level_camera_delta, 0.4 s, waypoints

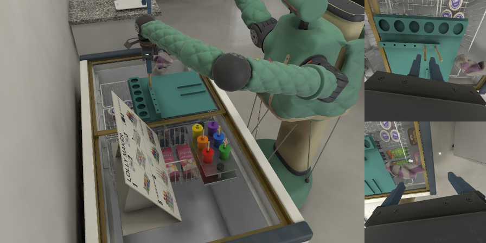R -189 633 1605, 0 100 0, -32 0 95, 110. L -149 754 1192, 0 100 0, -7 0 100, 22. Base. Camera 906, 0 67 74, 100 0 0

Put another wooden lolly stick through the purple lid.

R500500500500500500500 L500519500 B500499500
